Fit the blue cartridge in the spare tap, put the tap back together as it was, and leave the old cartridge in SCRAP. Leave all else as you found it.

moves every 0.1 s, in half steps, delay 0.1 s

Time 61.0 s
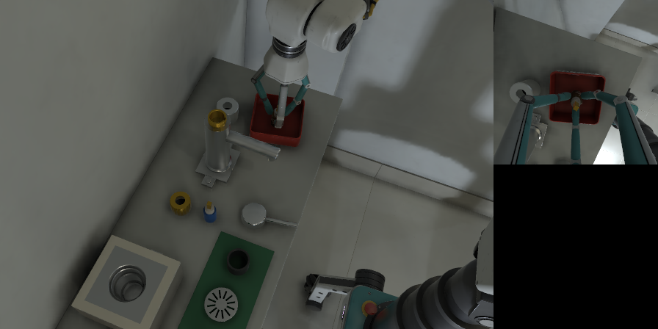C560 R524701399500600500583500444023t500482699i516509699m485509699e600622450

Rt500494500i505503500m494503500
Rt500494500i505503500m494503500
Ri504502500m495503500
R500496498
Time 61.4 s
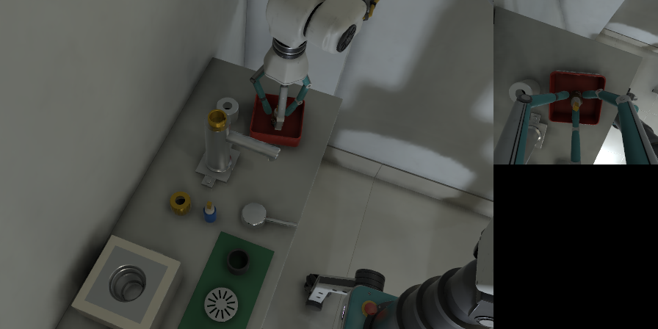C560 R524701399500600500583500444036t500475699i521512699m479512699e600622450

R500486498t500497501i503501501m497502501e506490501
R500468498e506482501
R500446498i502501500m498501500
R503430497
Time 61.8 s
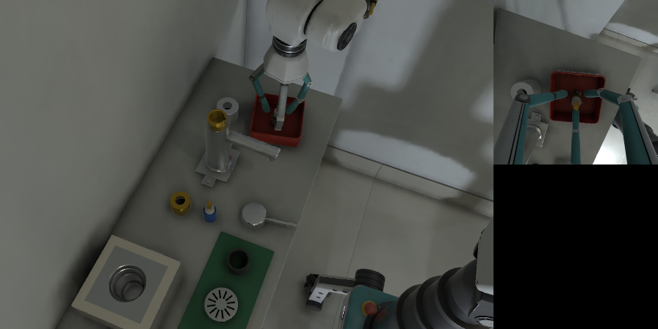C560 R524697399500600500583500444042t500473700i524513700m476514700e600620450

R498414491500502500500
R491400479500504500500
R478394462500506500500
R465396440500506500500e443448480
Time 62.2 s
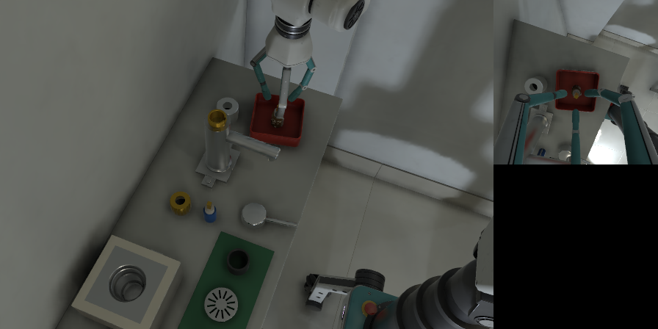C560 R523685398500600500582500443043t500473700i524514699m476514699e597614449

R454406419500508500500
R445418404500508500500
R439434395500510500500
R436448390500510500500e397458442
